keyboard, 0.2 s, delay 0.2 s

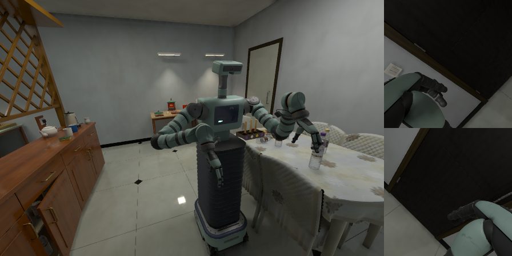R 84 398 514, 0 100 1, 30 1 -95, 81, tips 13 -10 103, 18 89 104, 3 90 105. L 467 279 545, 0 100 0, -30 0 95, 74, tips 13 10 103, 16 -89 104, 4 -64 101. Base. Camera 675, -1 31 95, 100 4 0

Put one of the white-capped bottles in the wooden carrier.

L> x14 middle 0 1 3
